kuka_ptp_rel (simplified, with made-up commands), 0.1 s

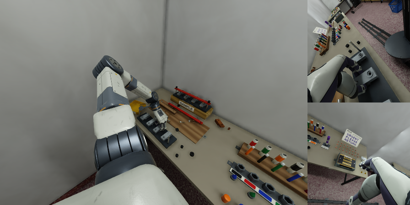R joints -50 83 104 110 96 -106 14, 340 -498 433, 0 0 -100, 100 0 0, 96, tips 15 -12 123, 21 106 124, 4 106 125, -13 107 122, -28 104 102. L joints 3 105 -50 95 -23 51 62, 315 507 38, 0 0 -100, -29 96 0, 24, tips 15 -22 125, 24 -61 126, 6 -61 125, -10 -43 56, -22 -41 51. Torso joints 739. Base. Head 67 36. Camera 84 80 610, 32 74 -59, 92 -40 0

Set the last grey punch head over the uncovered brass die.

L: GRIP(25.6)
L: SET_thumb({thumb_x -0.4, thumb_y 6.7, thumb_z 1.0})
L: SET_index({index_x 0.4, index_y -3.7, index_z 0.6})
L: SET_middle({middle_x 0.3, middle_y -4.1, middle_z 1.0})
